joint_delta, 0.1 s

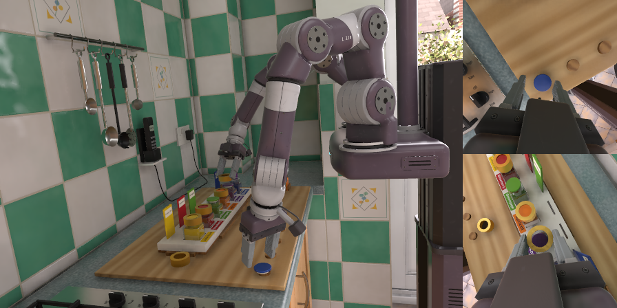R joints 10 37 42 65 54 46 -127, 539 -143 138, 17 56 -81, 96 -28 1, 51. L joints 43 3 82 79 56 22 -137, 315 332 63, 24 -20 -95, -65 -76 0, 57. Torso joints 878. Base. Camera 122 1064 443, 30 -94 -18, -95 -29 -10

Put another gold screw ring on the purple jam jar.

R512503506500493508478490 L500500500500500499500500 B500500500
